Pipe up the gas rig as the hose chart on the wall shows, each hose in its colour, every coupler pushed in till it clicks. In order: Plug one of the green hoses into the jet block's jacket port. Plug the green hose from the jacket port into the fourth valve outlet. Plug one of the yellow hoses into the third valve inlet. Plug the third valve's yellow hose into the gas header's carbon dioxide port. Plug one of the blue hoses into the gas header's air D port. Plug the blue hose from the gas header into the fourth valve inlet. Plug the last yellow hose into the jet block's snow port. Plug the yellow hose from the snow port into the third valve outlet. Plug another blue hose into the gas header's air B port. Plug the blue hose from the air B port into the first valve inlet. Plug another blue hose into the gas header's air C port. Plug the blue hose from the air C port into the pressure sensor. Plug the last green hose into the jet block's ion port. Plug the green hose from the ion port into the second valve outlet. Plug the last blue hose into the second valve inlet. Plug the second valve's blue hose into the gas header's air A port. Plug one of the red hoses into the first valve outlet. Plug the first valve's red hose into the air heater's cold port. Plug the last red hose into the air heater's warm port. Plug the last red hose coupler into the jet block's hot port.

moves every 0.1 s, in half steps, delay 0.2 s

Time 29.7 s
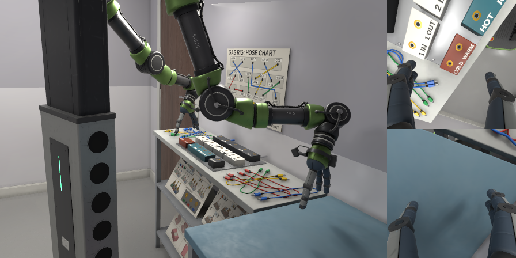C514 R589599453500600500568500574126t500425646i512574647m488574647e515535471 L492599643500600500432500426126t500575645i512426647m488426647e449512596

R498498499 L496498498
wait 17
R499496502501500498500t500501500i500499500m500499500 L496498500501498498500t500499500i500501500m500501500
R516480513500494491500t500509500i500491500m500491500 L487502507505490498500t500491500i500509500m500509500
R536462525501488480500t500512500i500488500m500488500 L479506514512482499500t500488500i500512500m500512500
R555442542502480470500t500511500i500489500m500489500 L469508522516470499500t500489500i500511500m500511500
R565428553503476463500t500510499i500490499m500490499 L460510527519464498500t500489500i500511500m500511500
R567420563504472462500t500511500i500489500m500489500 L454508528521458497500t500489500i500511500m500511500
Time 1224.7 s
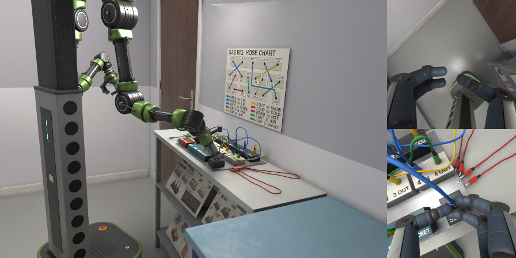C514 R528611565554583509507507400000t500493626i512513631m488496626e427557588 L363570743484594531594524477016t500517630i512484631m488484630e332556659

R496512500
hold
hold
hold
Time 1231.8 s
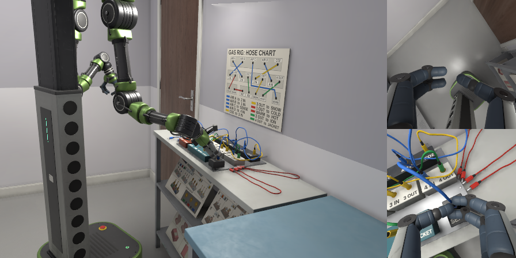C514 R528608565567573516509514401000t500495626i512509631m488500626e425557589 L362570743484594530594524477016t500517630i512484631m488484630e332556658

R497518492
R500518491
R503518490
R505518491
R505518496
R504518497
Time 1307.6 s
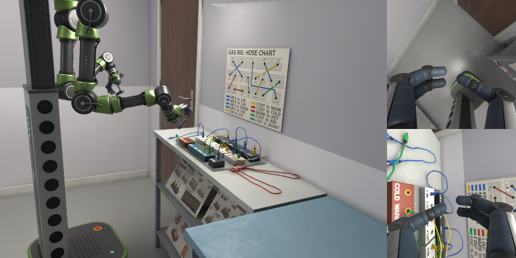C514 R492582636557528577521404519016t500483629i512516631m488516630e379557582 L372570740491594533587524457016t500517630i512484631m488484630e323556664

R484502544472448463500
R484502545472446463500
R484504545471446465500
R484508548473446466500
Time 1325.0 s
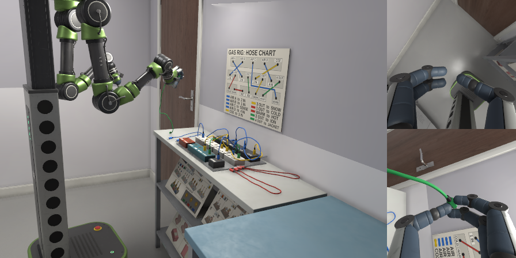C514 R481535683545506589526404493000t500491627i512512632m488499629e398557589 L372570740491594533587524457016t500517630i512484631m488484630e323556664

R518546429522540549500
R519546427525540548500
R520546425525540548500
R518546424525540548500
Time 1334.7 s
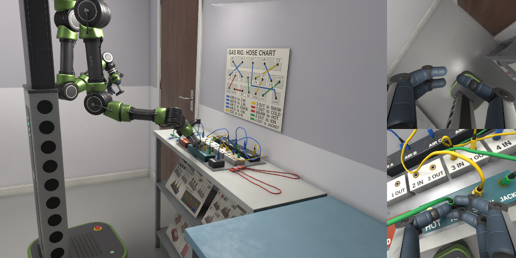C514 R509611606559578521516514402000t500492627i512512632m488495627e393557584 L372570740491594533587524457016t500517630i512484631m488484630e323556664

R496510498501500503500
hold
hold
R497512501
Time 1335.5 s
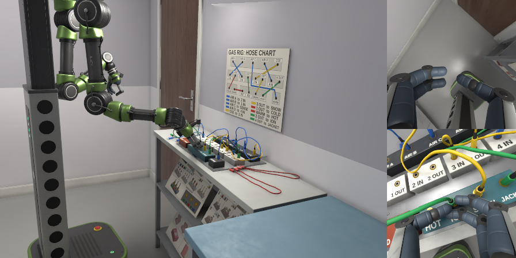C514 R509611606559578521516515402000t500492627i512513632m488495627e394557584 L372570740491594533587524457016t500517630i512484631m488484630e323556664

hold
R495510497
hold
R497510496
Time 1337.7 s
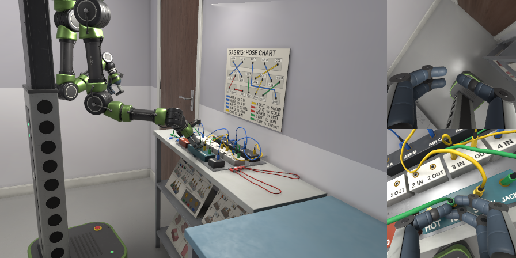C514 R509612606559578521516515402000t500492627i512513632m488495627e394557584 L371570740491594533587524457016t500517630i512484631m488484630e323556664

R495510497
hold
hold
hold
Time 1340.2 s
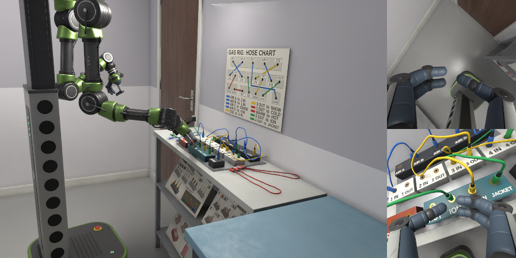C514 R505606604565571526517519403015t500483629i512516631m488516631e388557585 L372570740491594533587524457016t500517630i512484631m488484630e323556664

R513502509499500502500i500499500
R527502518497500505500
R527502518
R516502513
hold
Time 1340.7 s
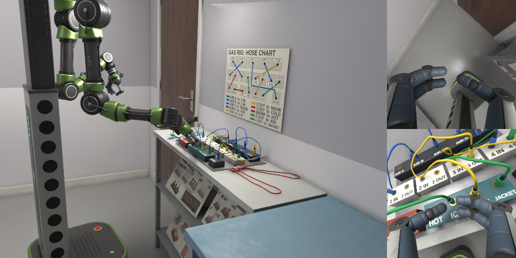C514 R509607606564573525517519403015t500483629i512515631m488516631e391557584 L372570740491594533587524457016t500517630i512484631m488484630e323556664

hold
hold
Rt500504500i500495500m500496500
R498498499t500505500m500495500
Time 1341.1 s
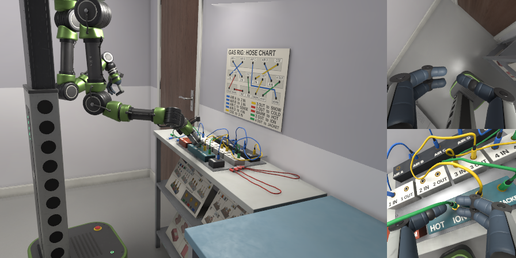C514 R509607606563573525517519403015t500483629i512515631m488516631e392557584 L372570740491594533587524457016t500517630i512484631m488484630e323556664

Rt500505500i500495500m500495500
Rt500505500i500494500m500495500
Rt500505500i500495500m500495500
Rt500505500i500494500m500498500
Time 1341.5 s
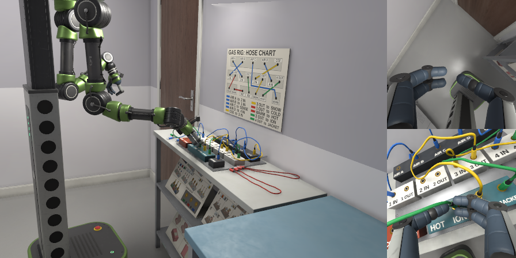C514 R509607606563573525517519403005t500488629i512510631m488511631e392557584 L372570740491594533587524457016t500517630i512484631m488484630e323556664

Rt500501499i500499499
Rt500508494i500492495m500494496
Rt500514490i500488492m500489494
Rt500510493i500490494m500492495
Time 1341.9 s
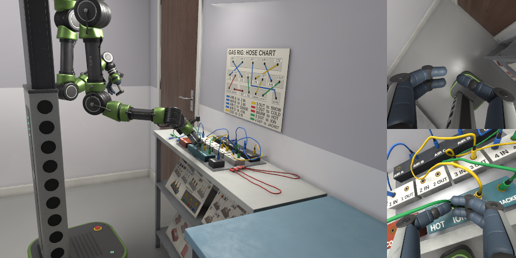C514 R509607606563573525517519403000t500491630i512508632m488508631e392557584 L372570740491594533587524457016t500517630i512484631m488484630e323556664

Rm500496498
Rt500509495i500489494m500497499
Rt500509494
Rt500510494i500489493m500496498
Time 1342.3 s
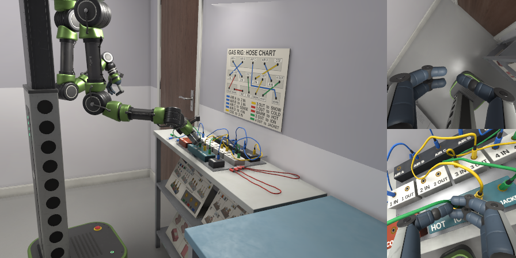C514 R509607607563573525517519403000t500494627i512507631m488502627e392557584 L372570740491594533587524457016t500517630i512484631m488484630e323556664

Ri500488493
R499504497t500511493m500496497
R500508496i500487492m500495497
R500512496t500512492
R500516496i500486492
R500516496t500512491i500486491m500495497
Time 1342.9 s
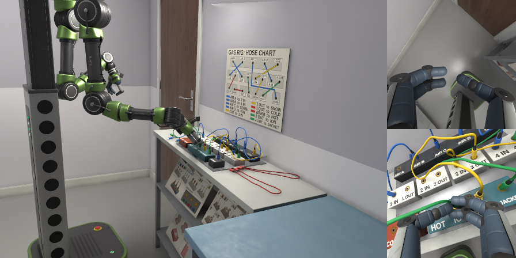C514 R509607606564573525517519403000t500494627i512507632m488501627e392557584 L372570740491594533587524457016t500517630i512484631m488484630e323556664

Rt500513491
Ri500485491m500494497
Ri500485491
Rt500514490m500494496
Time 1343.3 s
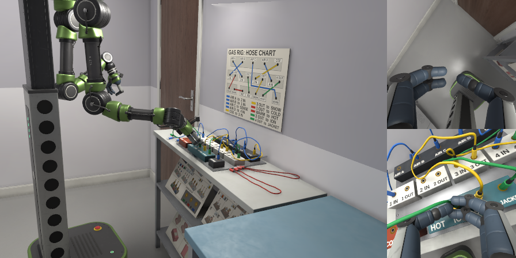C514 R509607606564573525517519403000t500494627i512507631m488501627e392557584 L371570740491594533587524457016t500517630i512484631m488484630e323556664

hold
R501516494t500515490i500484490m500494496
R503520495
R501520494t500515489i500483489m500493495
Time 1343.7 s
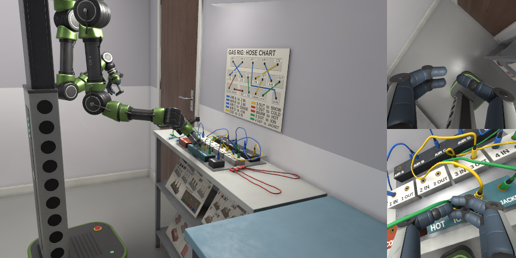C514 R509607606564573525517519403000t500494626i512507631m488500627e392557584 L371570740491594533587524457016t500517630i512484631m488484630e323556664

R499520493
R499516493
hold
R501512494
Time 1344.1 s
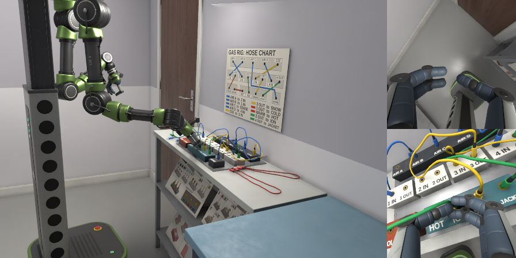C514 R509608606564573525517519403000t500494626i512507631m488499626e392557584 L371570740491594533587524457016t500517630i512484631m488484630e323556664

hold
hold
hold
R499504497t500514490i500485490m500495497
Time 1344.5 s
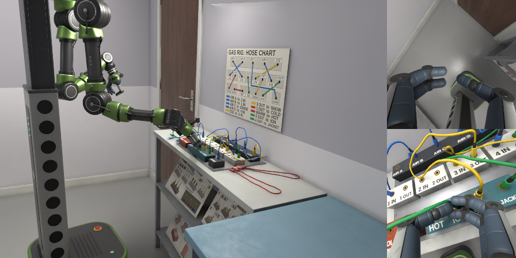C514 R509608606564573525517519403000t500494626i512507631m488499626e392557584 L371570740491594533587524457016t500517630i512484631m488484630e323556664

R498498499t500505496i500494494m500503500
Rt500493501i500505498m500513503
R496496498500500500500t500489503i500508500m500516504
R488492496t500487503i500509500
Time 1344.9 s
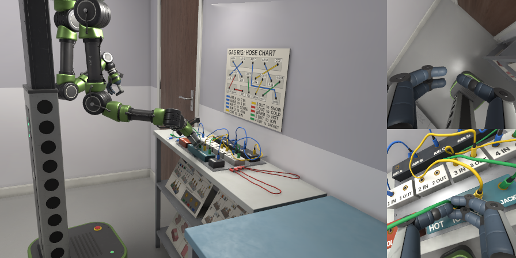C514 R509608606564573525517519403000t500494627i512508631m488500627e392557584 L372570740491594533587524457016t500517630i512484631m488484630e323556664

R480488494t500491503i500506501
R471480490t500497501
R464472486
R448468478t500501500
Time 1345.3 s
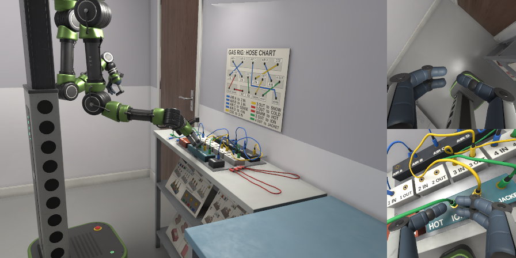C514 R508608606563573525517519403016t500482629i512516630m488515630e391557584 L372570739491594533587524457016t500517630i512484631m488484630e323556664

R435466474
R446452479
R463434488497498496500
R479406498494492495500
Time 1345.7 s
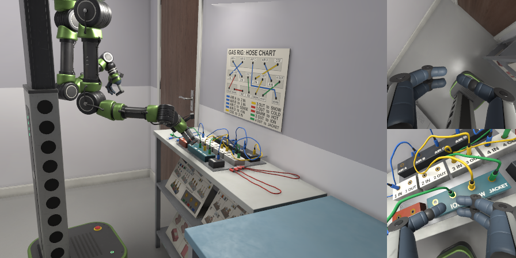C514 R501603603563573525517519403016t500482630i512516631m488516631e384557586 L372570740491594533587524457016t500517630i512484631m488484630e323556664

R479392505489482490500
R479394514481470484500
R476414526474460476500
R476440535470452471500
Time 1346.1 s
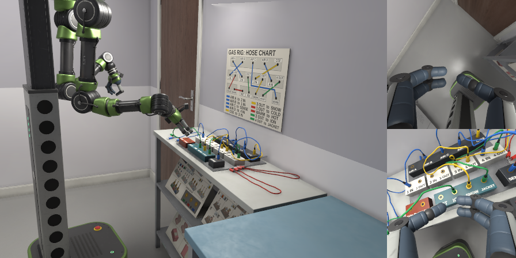C514 R496590602564572525521516403016t500483630i512516631m488516631e379557587 L372570740491594533587524457016t500517630i512484631m488484630e323556664

R477460540472450468500
R481474542473448466500
R483482543475448465500
R484488541476448463500
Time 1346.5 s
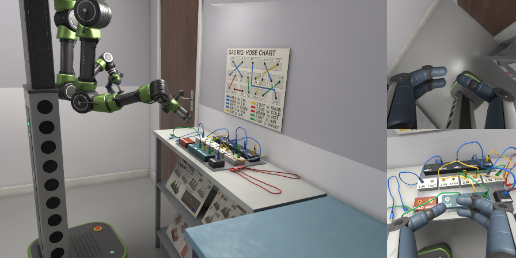C514 R492577608568565532547493412016t500483630i512516631m488516631e378557586 L372570740491594533587524457016t500517630i512484631m488484630e323556664

R484492541478448460500
R484494541481448459500
R484496541482450457500
R486498540484450456500
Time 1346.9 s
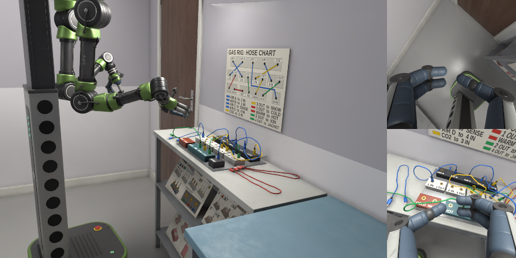C514 R490575614570557543565473429016t500483630i512516631m488516631e378556586 L372570740491594533587524457016t500517630i512484631m488484630e323556664

R486500540485450454500
R488500541487452455500
R487500543486452452500
R487500543487454451500
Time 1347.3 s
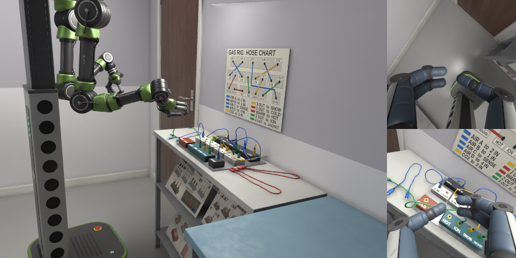C514 R487575622568543560572447456016t500483630i512516631m488516631e377556585 L372570740491594533587524457016t500517630i512484631m488484630e323556664

R487502543487454451500
R485502542488456449500
R487504543488458449500
R487504543486458448500
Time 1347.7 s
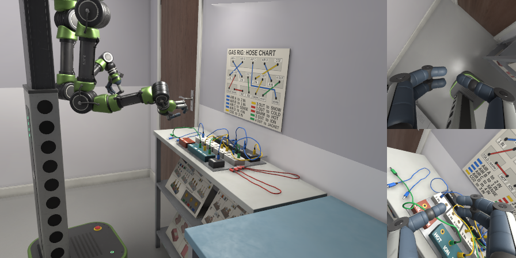C514 R486575629561531572565428476016t500483630i512516631m488516631e377556584 L372570740491594533587524457016t500517630i512484631m488484630e323556664

R486506545486460448500
R488506546485460445500
R487510547483462444500
R487510547483462444500
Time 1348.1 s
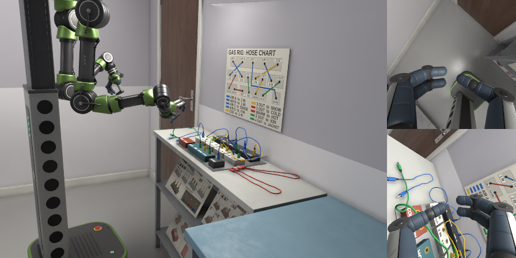C514 R484575636550521584544410495016t500483630i512516631m488516631e378556583 L372570740491594533587524457016t500517630i512484631m488484630e323556664

R486510549481462445500
R486512549480462447500
R486514549479460449500
R486516549480458452500
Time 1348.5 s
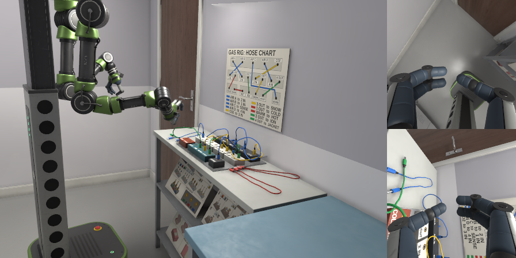C514 R481577646534515593510401513016t500483630i512516631m488516631e379557582 L372570740491594533587524457016t500517630i512484631m488484630e323556664

R488518550479456453500
R487520552478454455500
R486520554477452457500
R486524554476452459500
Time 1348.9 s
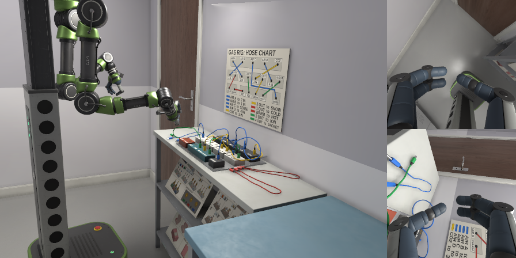C514 R479580654516519597478405523016t500483630i512516631m488516631e384557582 L372570740491594533587524457016t500517630i512484631m488484630e323556664

R486526554475452460500
R485532555475452460500
R484534557475450460500
R483538559476450459500
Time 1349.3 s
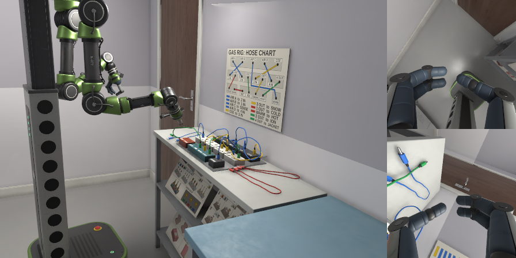C514 R477584662497529596453415525016t500483630i512516631m488516631e389557583 L372570740491594533587524457016t500517630i512484631m488484630e323556664

R483542559475450460500
R483546559475450460500
R483548559477450461500
R482552558478450460500
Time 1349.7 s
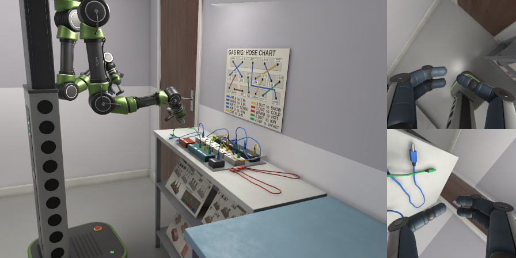C514 R474592673478547585427434517016t500483630i512516631m488516631e398557588 L372570740491594533587524457016t500517630i512484631m488484630e323556664

R483556556478450460500
R483564554478450460500
R484572548477450461500
R488570537481458468500
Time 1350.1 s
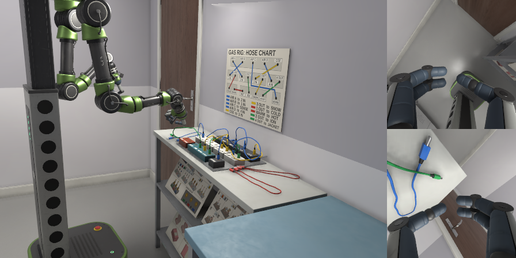C514 R471601682467563570411454501016t500483630i512516631m488516631e404556593 L372570740491594533587524457016t500517630i512484631m488484630e323556664

R493562523484466474500
R495542511491480482500
hold
R498508499
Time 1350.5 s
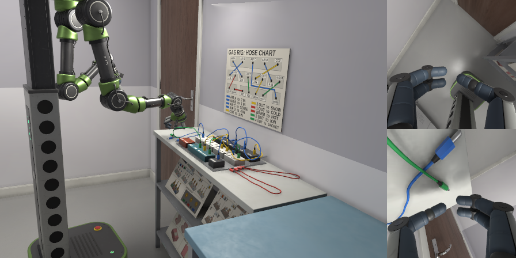C514 R469611688465575555407468484016t500483630i512516631m488516631e407555598 L372570740491594533587524457016t500517630i512484631m488484630e323556664

hold
hold
hold
R498508499
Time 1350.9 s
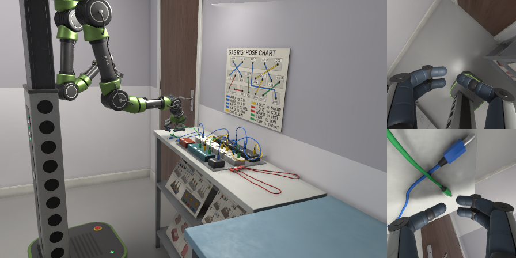C514 R469614688466578553406472481016t500483630i512516631m488516631e407555598 L372570740491594533587524457016t500517630i512484631m488484630e323556664

R496516498500502500500
R497524496
R497526496500502500500
R499524497500502500500
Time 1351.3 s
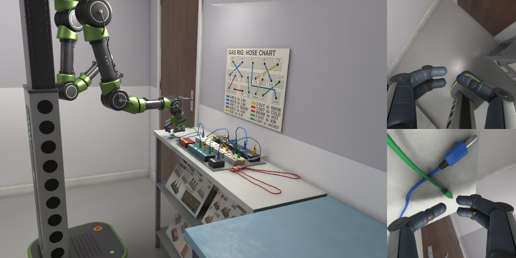C514 R469616688466578553406472481016t500483630i512516631m488516631e407555598 L372570740491594533587524457016t500517630i512484631m488484630e323556664

R498518499
hold
R498504499
hold
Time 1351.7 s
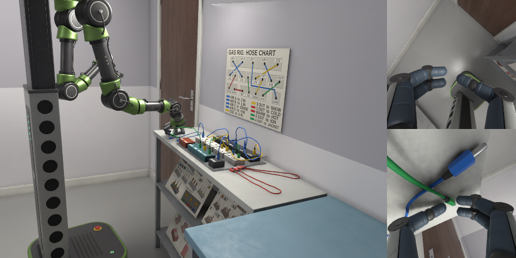C514 R469620688466578553406471482016t500483630i512516631m488516631e408555599 L372570740491594533587524457016t500517630i512484631m488484630e323556664

hold
R501502498498500504500t500505500i500495500m500495500
R501504498497500505500
R502504501496500507500t500505500i500495500m500495500
R502504501496500507500t500505500i500495500m500495500
R500504500t500499500i500499500m500495500
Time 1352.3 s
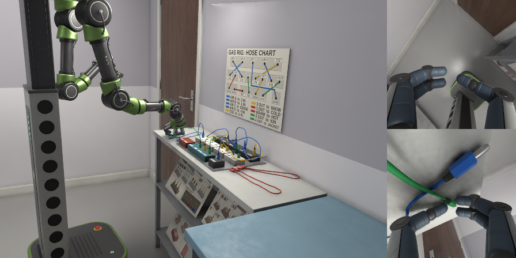C514 R469621688465578553406470482010t500486629i512513631m488513631e408555599 L372570740491594533587524457016t500517630i512484631m488484630e323556664

Rm500495500
Rt500498500i500500499m500494499
Rt500502500i500498499m500499499
Rt500503500
